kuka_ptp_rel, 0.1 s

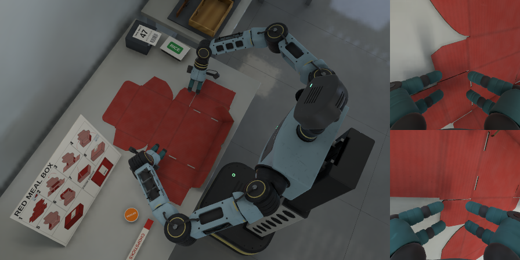R joints 73 38 -104 67 118 -58 -91, 506 -170 32, -13 45 -89, -25 85 46, 31, tips 19 -24 110, 19 23 110, -19 24 109, -19 -23 109. L joints 51 51 -74 85 90 -64 111, 475 203 36, -4 -40 -92, -8 -91 40, 38, tips 19 27 111, 19 -27 112, -19 -27 112, -19 27 112. Torso joints 741. Base. Camera 229 621 1594, 10 -37 -92, -85 -51 11

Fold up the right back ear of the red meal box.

R: PTP_REL {A1 -0.04, A2 -0.13, A3 0.13, A4 -0.30, A5 0.01, A6 -0.14, A7 -0.13}
R: GRIP(34.2)
L: PTP_REL {A1 -0.15, A2 0.15, A3 0.18, A4 -0.08, A5 0.27, A6 0.08, A7 -0.30}
L: GRIP(34.6)
